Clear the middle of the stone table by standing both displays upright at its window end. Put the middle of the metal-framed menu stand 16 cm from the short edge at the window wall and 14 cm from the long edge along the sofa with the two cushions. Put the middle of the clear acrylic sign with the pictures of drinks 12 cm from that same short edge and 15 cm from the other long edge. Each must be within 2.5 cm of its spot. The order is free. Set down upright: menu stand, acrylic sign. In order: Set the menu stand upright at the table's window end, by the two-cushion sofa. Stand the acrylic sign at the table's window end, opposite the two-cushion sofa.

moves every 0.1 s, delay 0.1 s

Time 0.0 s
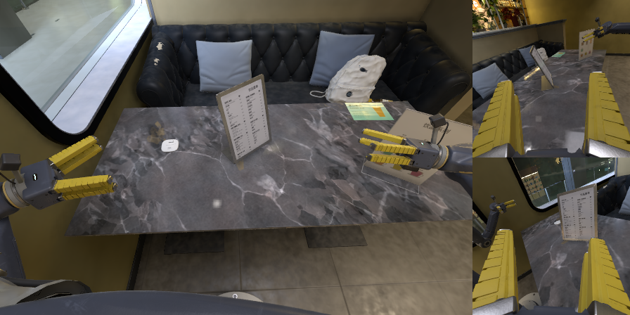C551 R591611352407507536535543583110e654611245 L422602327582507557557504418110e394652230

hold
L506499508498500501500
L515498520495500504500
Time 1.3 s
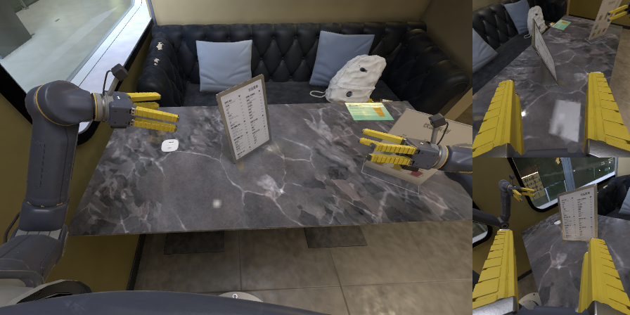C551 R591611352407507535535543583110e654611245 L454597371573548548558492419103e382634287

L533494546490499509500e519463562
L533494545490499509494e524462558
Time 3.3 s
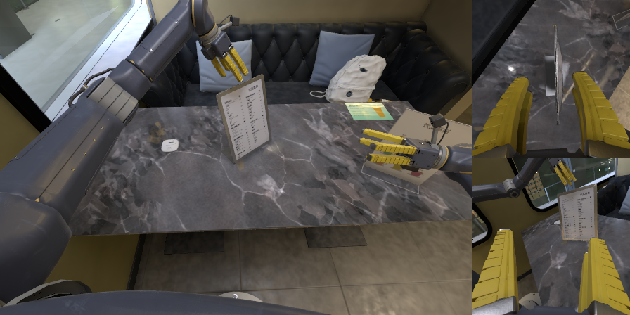C551 R591611352407507536535543583110e654611245 L499603426545588516567479428071e427579348

L514530496500500500477
L513529496
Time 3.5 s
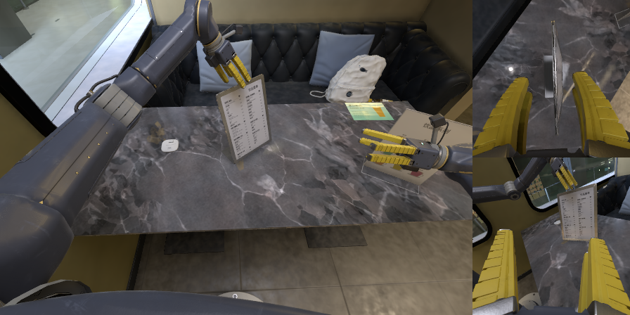C551 R591611352407507536535543583110e654611245 L502610425545588516567479428071e429583348

L511526497500500500460e503512497
L508520498500500500460e501507498
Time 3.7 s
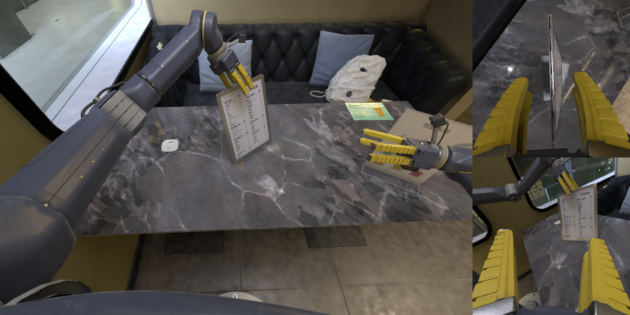C551 R591611352407507536535543583110e654611245 L505616424545588516567479428067e430586347

L507515499500500500461
L505510499
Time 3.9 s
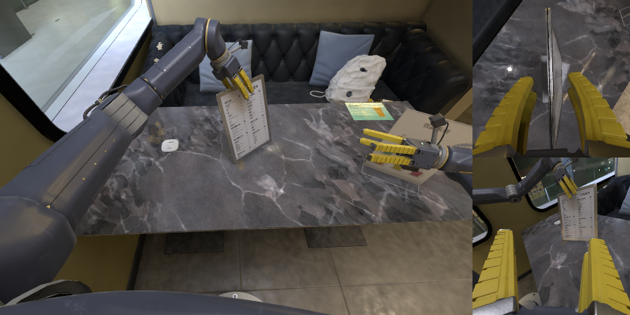C551 R591611352407507536535543583110e654611245 L506619424545588516567479428042e431587347

L502505499
hold
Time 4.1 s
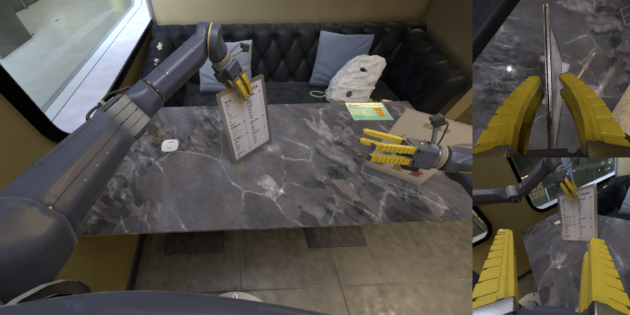C551 R591611352407507536535543583110e654611245 L507620424545588516567479428029e431588346

L500500500500500500471
hold
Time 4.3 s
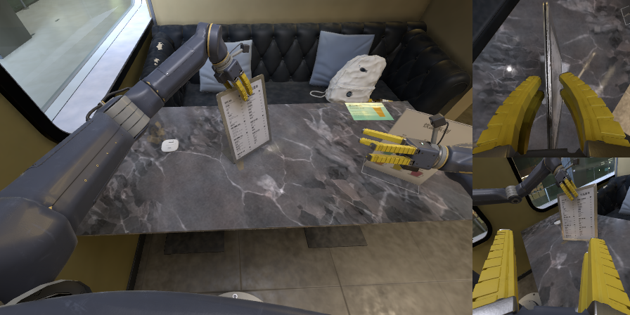C551 R591611352407507536535543583110e654611245 L507620424545588516567479428022e431588346

hold
hold
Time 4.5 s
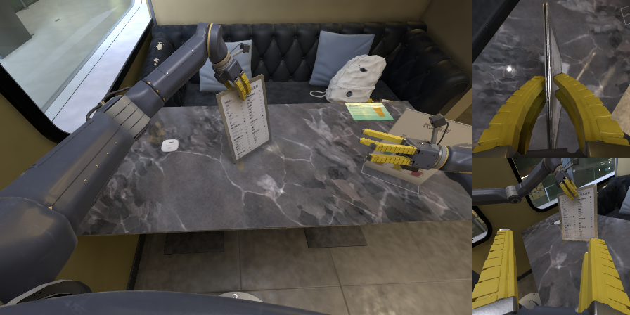C551 R591611352407507536535543583110e654611245 L507620424545588516567479428002e431588346

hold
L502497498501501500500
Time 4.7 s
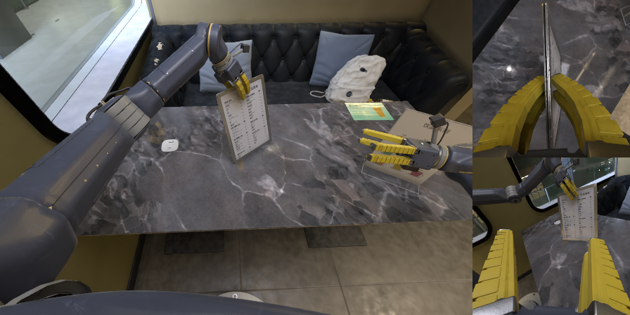C551 R591611352407507536535543583110e654611245 L507620424545588516566479428001e431588346

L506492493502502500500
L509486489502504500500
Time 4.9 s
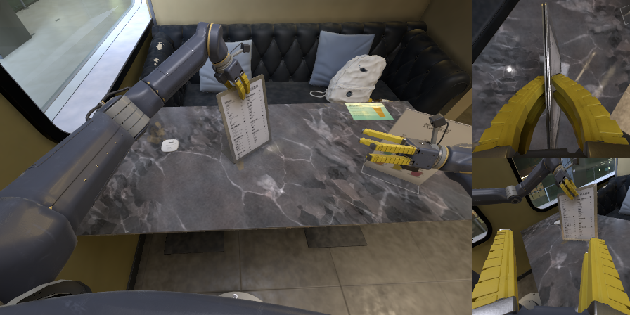C551 R591611352407507536535543583110e654611245 L508619422545588516565480427000e431588346

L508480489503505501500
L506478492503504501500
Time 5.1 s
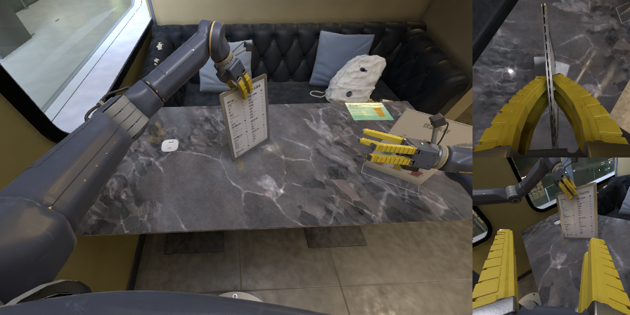C551 R591611352407507536535543583110e654611245 L510615420545588517563482424008e430586347

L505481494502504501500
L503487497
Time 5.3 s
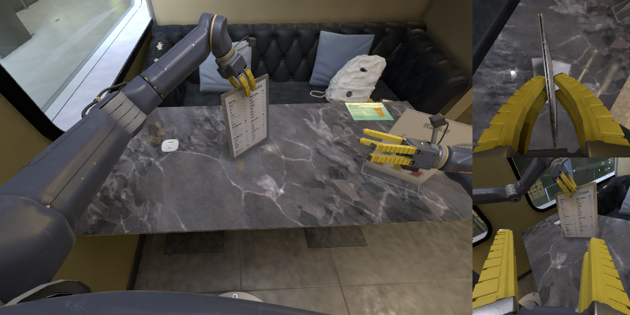C551 R591611352407507536535543583110e654611245 L511612419545588517562484423011e429585347

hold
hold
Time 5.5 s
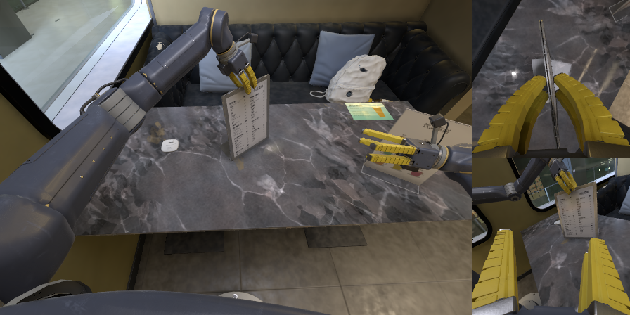C551 R591611352407507536535543583110e654611245 L511610419545588517560484422011e429583348

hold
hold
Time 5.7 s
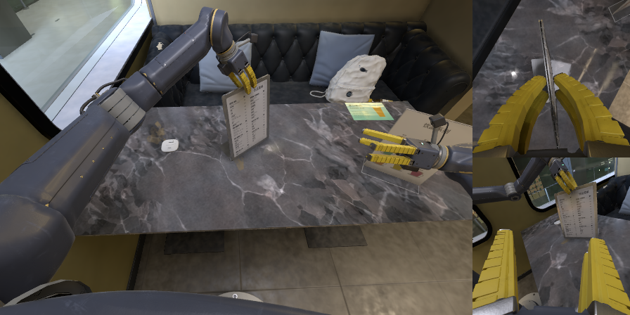C551 R591611352407507536535543583110e654611245 L511610419545588517560484422011e429583348

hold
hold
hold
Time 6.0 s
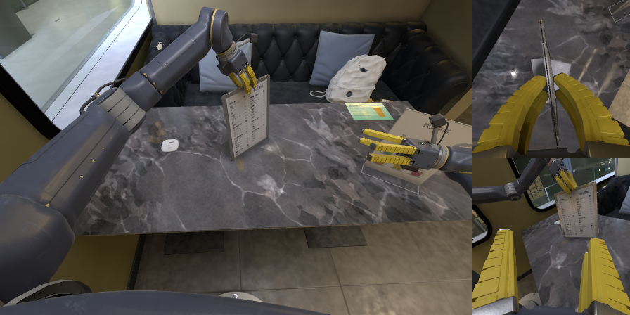C551 R591611352407507536535543583110e654611245 L511610419545588517560484422007e429583347

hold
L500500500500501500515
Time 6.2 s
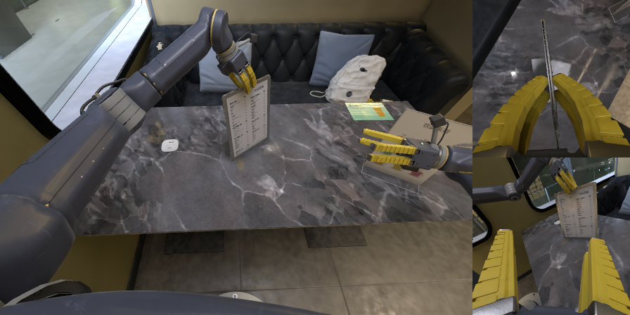C551 R591611352407507536535543583110e654611245 L511610419545588517561484422004e430583348

hold
hold
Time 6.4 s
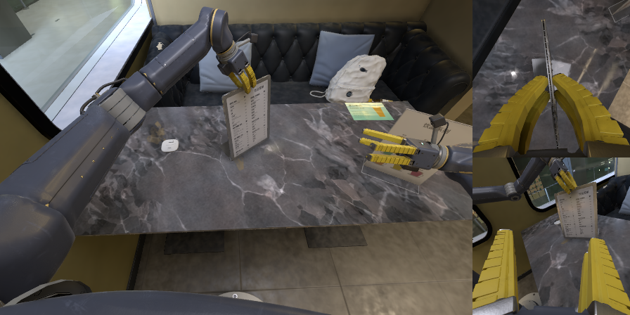C551 R591611352407507536535543583110e654611245 L511610419545588516560484422004e430583348

hold
hold
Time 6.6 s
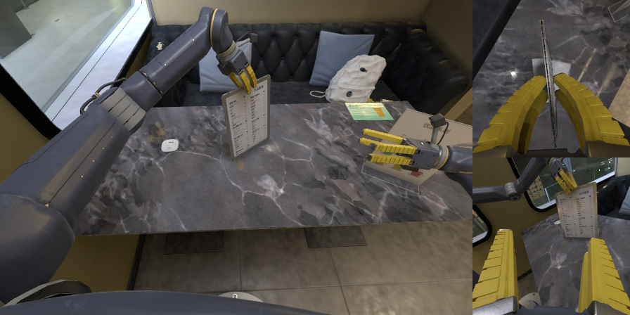C551 R591611352407507536535543583110e654611245 L511610419545588516560484422021e430583348

hold
L500503499
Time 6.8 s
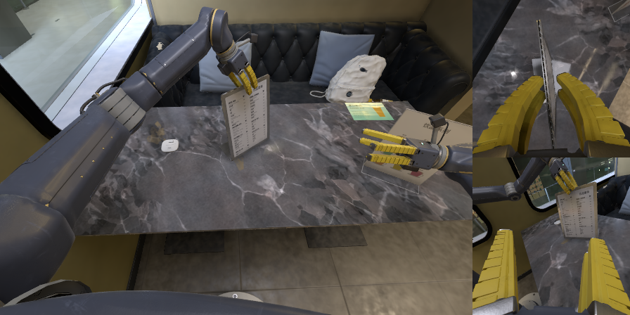C551 R591611352407507536535543583110e654611245 L511610419545588516560484422021e430583348

L501510499
L501516498
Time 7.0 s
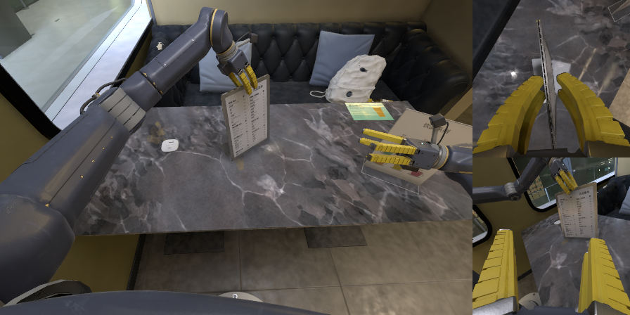C551 R591611352407507536535543583110e654611245 L511610418545588516560484422020e430584347

L502518498
L501514499
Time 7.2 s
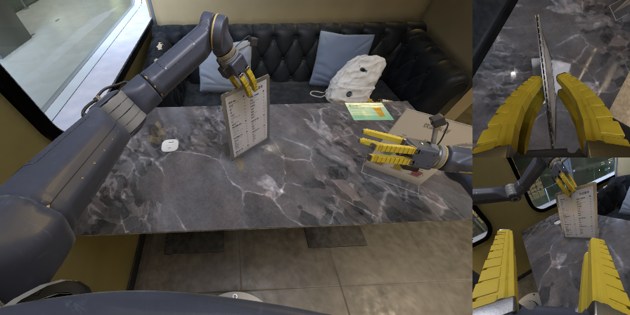C551 R591611352407507536535543583110e654611245 L511614418545588516560484422020e429586347

hold
hold
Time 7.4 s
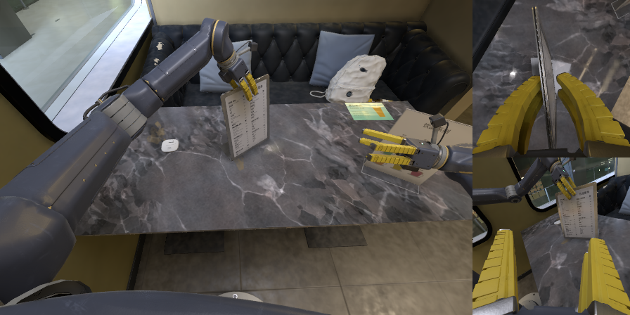C551 R591611352407507536535543583110e654611245 L512616418545588516560484422020e430587346

L501500499500500500479
hold
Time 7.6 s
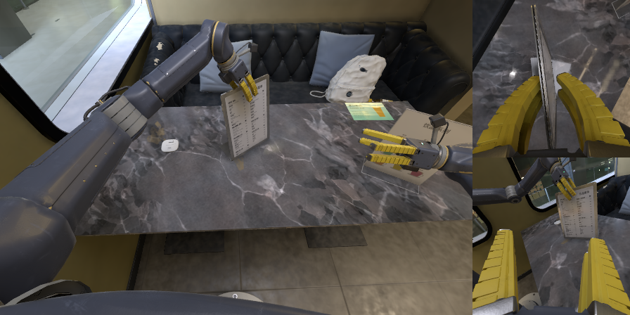C551 R591611352407507536535543583110e654611245 L512617418545588516560484422021e430587346

L500500500
hold
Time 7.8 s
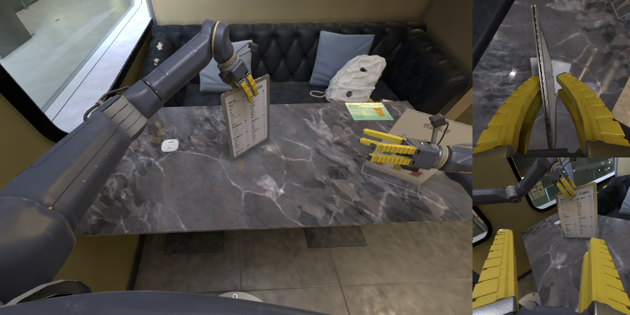C551 R591611352407507536535543583110e654611245 L512617418545588516560484422021e430587346

hold
hold
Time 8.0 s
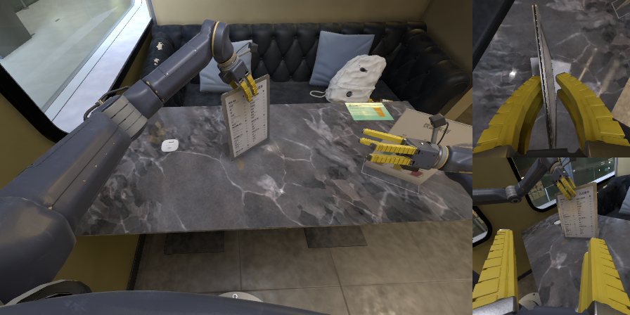C551 R591611352407507536535543583110e654611245 L512617418545588516560484422008e430587346

L500500500
hold
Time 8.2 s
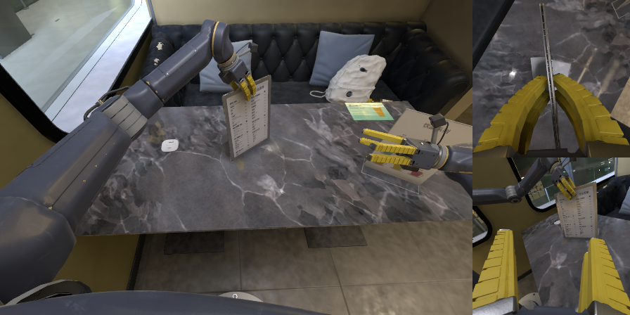C551 R591611352407507536535543583110e654611245 L512617418545588516560484422001e430587346

L500499500
L500493500
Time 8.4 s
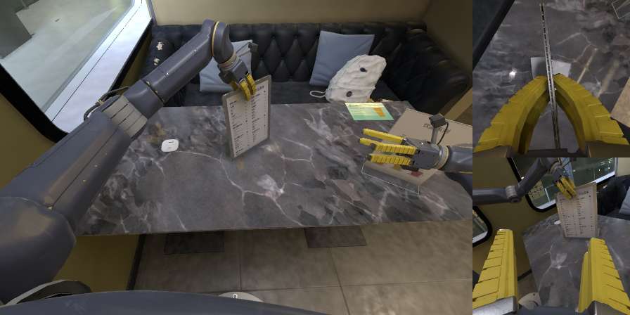C551 R591611352407507536535543583110e654611245 L512617418545588516560484422000e430587346

L500486501
L499481501
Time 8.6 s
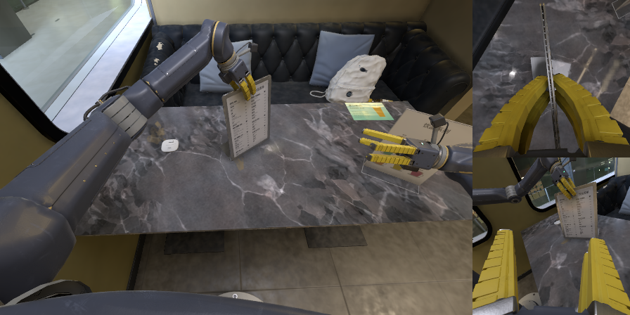C551 R591611352407507536535543583110e654611245 L512616418545588516560484422000e430586347

L499480501e500493502
L499486500e501497501
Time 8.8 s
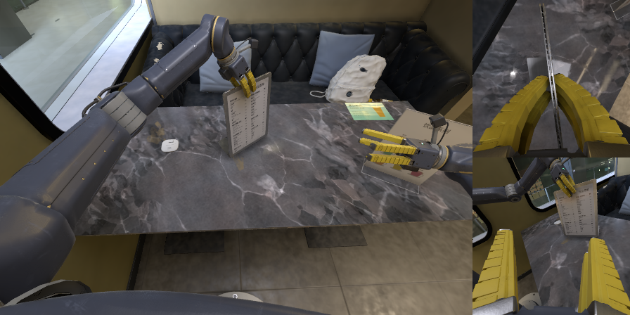C551 R591611352407507536535543583110e654611245 L512613418545588516560484422000e429585347

L500493500500500499500e500499500
Le499500500
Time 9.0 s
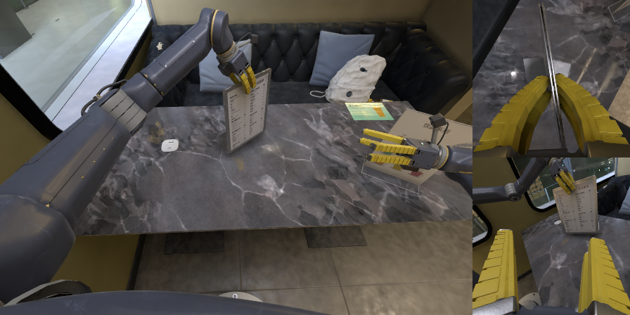C551 R591611352407507536535543583110e654611245 L511610418545588516560484422000e430584347

hold
hold
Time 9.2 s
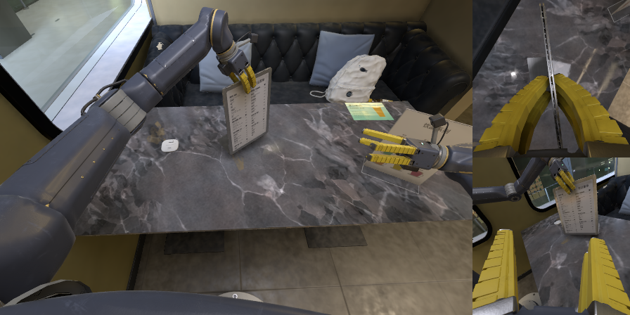C551 R591611352407507536535543583110e654611245 L511610418545588516560484422000e430584347

L497498500500499500500
L494498501500498500500
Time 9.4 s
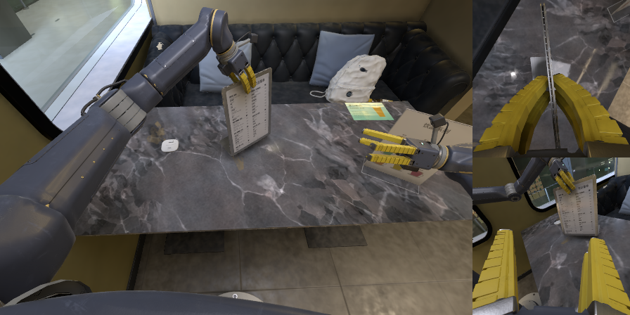C551 R591611352407507536535543583110e654611245 L511610418545588516560484422000e430584347

L489498503500497500500
L484498505500496500500
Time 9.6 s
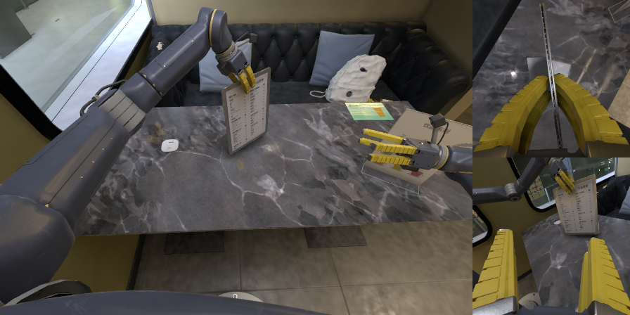C551 R591611352407507536535543583110e654611245 L510610419545588517562484423000e428584347

L477498507500494500500
L472499508500492500500
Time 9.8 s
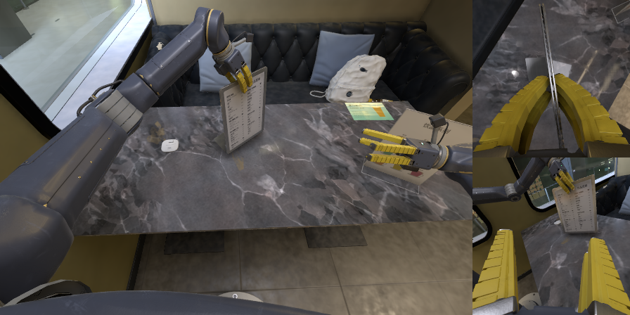C551 R591611352407507536535543583110e654611245 L507609420544588518563484424000e427584347

L465499510500490500500
L460498512500489500500
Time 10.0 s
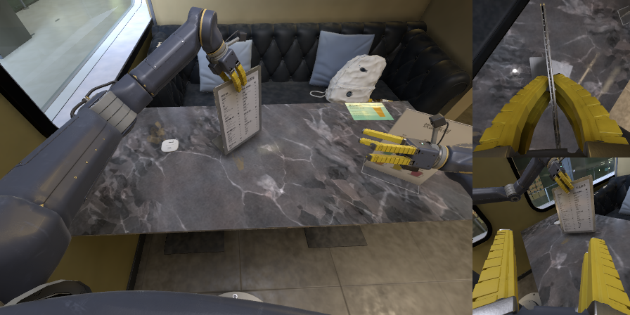C551 R591611352407507536535543583110e654611245 L500610422543588522569484429000e420585345

L454497514500487500500
L450498516500485500500
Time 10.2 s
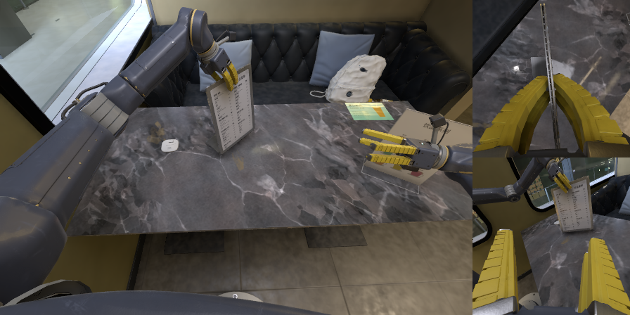C551 R591611352407507536535543583110e654611245 L491610424541588525575484436000e415585344

L448498516500485500500
L447498516500485500500e473494493
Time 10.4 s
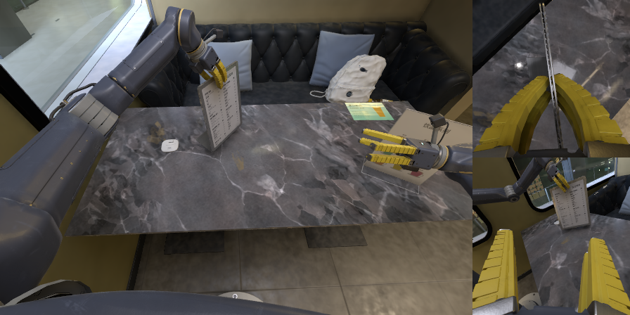C551 R591611352407507536535543583110e654611245 L480610428538588530582484445000e409585342

L447498516500485500500e475494493
L447498516500485500500
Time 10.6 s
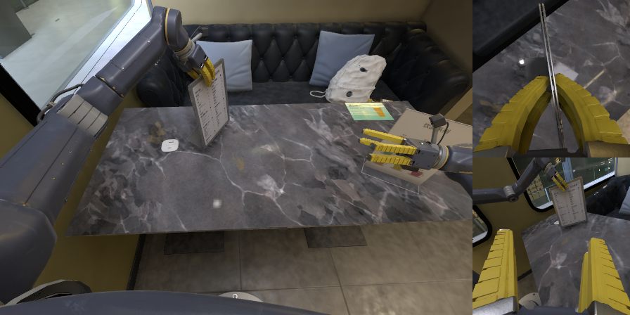C551 R591611352407507536535543583110e654611245 L468610431534588534587484454000e404583341

L447498516500485500500
L447498515500485501500
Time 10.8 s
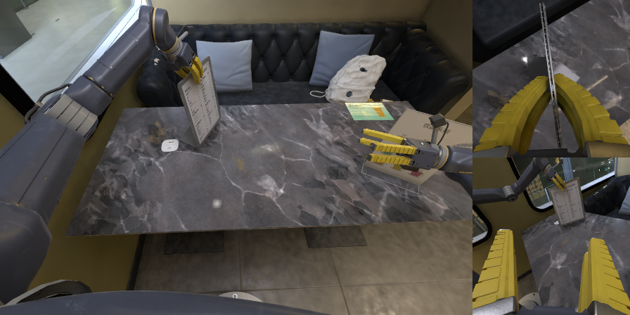C551 R591611352407507536535543583110e654611245 L457610435531588537592483464000e399583339

L447498516500485501500e481488495
L448498516500485501500e483488495
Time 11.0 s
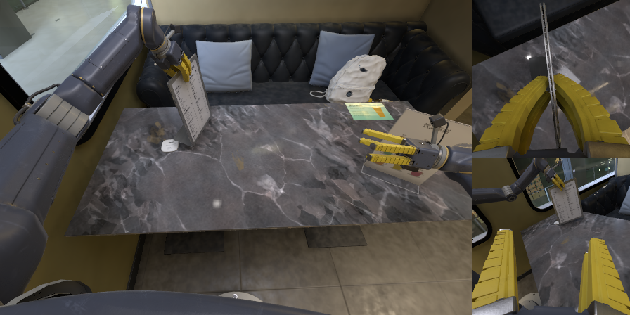C551 R591611352407507536535543583110e654611245 L449610437527588539594483472000e398582339

L448498516500485500500e487491496
L448498515500485500500
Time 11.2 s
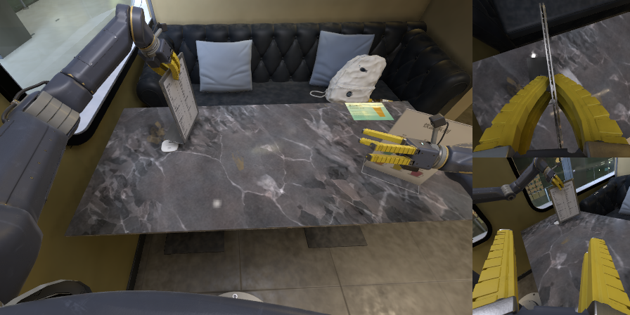C551 R591611352407507536535543583110e654611245 L435610441521588543597484485000e393578337

L447498515500484500500
L448497515501485501500e493485500
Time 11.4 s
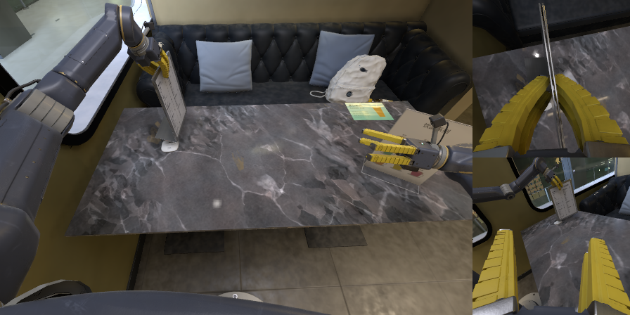C551 R591611352407507536535543583110e654611245 L424610445517588544599483496000e392577337

L452498514501486501500e496485501
L456498513500487501500
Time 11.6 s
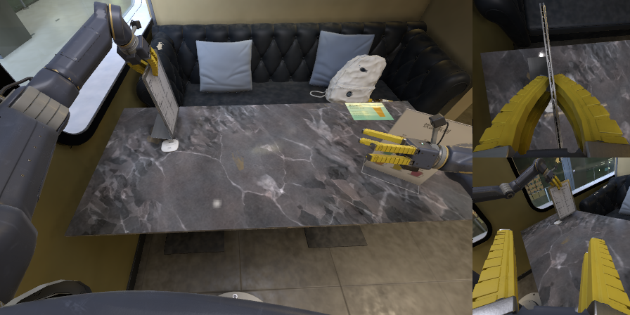C551 R591611352407507536535543583110e654611245 L412610448511588546598484507000e391574337

L462499511500489500500
L469500510500491500500
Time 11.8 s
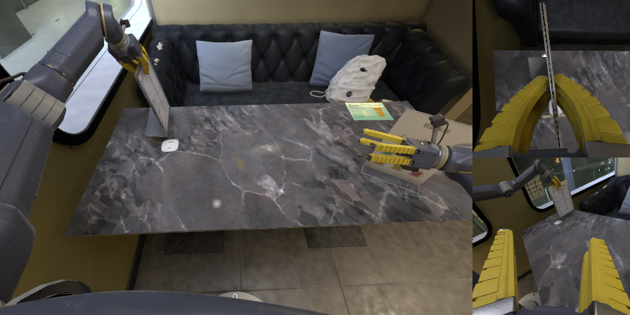C551 R591611352407507536535543583110e654611245 L405610450508588547598484514000e391572338

L475502508501492501500e504490504
L481504506500494501500e503492503
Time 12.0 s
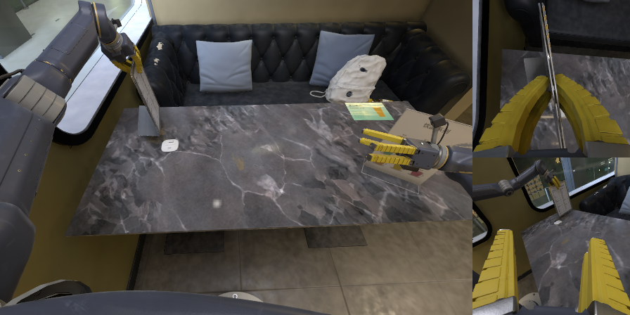C551 R591611352407507536535543583110e654611245 L397610453504588547596483522000e393569339

L487505503500496500500
L493506502500498500500
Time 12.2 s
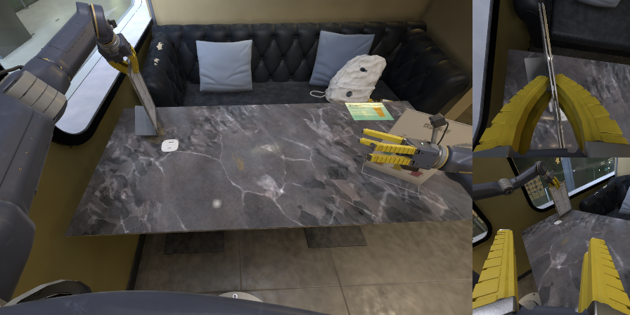C551 R591611352407507536535543583110e654611245 L393612454502588548595484526000e394568340

L497508501
L499508500500499500500
